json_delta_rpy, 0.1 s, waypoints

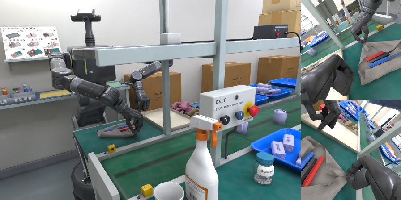R 612 15 37, 0 2 -100, 23 97 2, 0, tips 16 36 123, 23 47 124, 5 43 123, -10 43 56, -22 42 51. L 450 122 62, 0 -18 -98, -100 -6 1, 0, tips 21 -44 80, 18 -48 125, 6 -43 75, -10 -40 67, -23 -39 60. Base. Camera 1483 -398 461, -83 48 -27, 51 86 -5

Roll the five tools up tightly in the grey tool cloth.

{"right": {"position": {"x": -0.2, "y": 0.5, "z": 0.0}, "thumb": {"thumb_x": 1.0, "thumb_y": 13.0, "thumb_z": -4.5}, "index": {"index_x": -2.2, "index_y": -6.7, "index_z": -3.1}, "middle": {"middle_x": -0.2, "middle_y": -4.3, "middle_z": -2.6}, "ring": {"ring_x": -0.1, "ring_y": 0.3, "ring_z": -0.2}, "little": {"little_x": 0.7, "little_y": -0.8, "little_z": 0.7}}, "left": {"position": {"x": 1.9, "y": -22.9, "z": 23.8}, "rotation": {"roll": 8.6, "pitch": -0.4, "yaw": -6.8}, "thumb": {"thumb_x": 0.2, "thumb_y": -0.1, "thumb_z": -0.5}, "index": {"index_x": 0.0, "index_y": -0.1, "index_z": 0.2}, "middle": {"middle_x": 0.0, "middle_y": 0.0, "middle_z": -0.1}, "ring": {"ring_x": 0.0, "ring_y": 0.0, "ring_z": -0.1}, "little": {"little_x": 0.7, "little_y": 0.2, "little_z": 0.1}}, "base": {"forward": 0.3, "left": 0.0, "turn_left": 0.0}}
